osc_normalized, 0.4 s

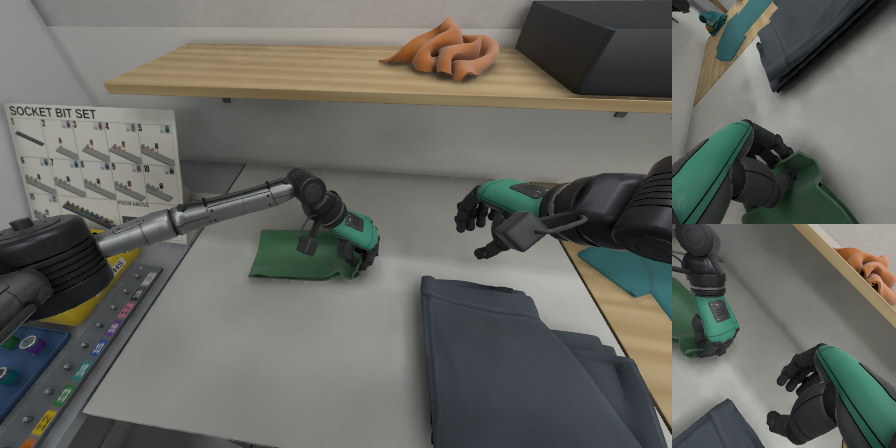R 441 -152 984, 16 6 -99, 93 34 17, 32, tips 15 23 125, 21 70 125, 4 71 125, -13 71 122, -27 72 110. L 501 28 816, 9 7 -99, -5 100 7, 0, tips 19 -44 121, 27 -57 125, 4 -55 124, -12 -52 122, -27 -54 109. Base. Head 8 38. Camera 140 12 1295, 70 11 -71, 14 -99 -2

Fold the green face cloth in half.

[0.000, 0.000, 0.000, 0.000, 0.000, 0.000, 0.33, 0.000, 0.000, 0.000, 0.000, 0.000, 0.000, 0.000, 0.000, 0.000, 0.000, 0.000, 0.000, 0.000, 0.000, 0.000, 0.000, 0.000, 0.000, 0.000, 0.000, 0.000, 1.00, 0.000, -0.006, -0.004, -0.001, 0.007, 0.007, 0.003, 0.008, -0.002, -0.003, 0.008, 0.000, 0.000, 0.000, 0.000, 0.000, 0.000, 0.000, 0.000, 0.000]
